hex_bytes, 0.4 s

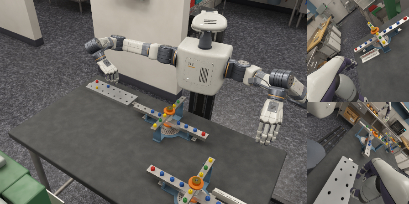R -217 866 1302, 1 100 -2, 79 -2 -61, 16, tips 15 25 124, 15 68 126, 7 43 74, -10 41 66, -22 39 59. L 441 759 797, 0 100 0, 41 0 91, 96, tips 15 12 123, 21 -106 124, 4 -106 125, -13 -107 122, -28 -104 102. Base. Camera 971, 1 61 79, 100 -2 0

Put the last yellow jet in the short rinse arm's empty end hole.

74E3949A0800800800D71800800800800800800800800800800800800800800800800800800800800800000800800800800800800800800800800800800800800800800800800
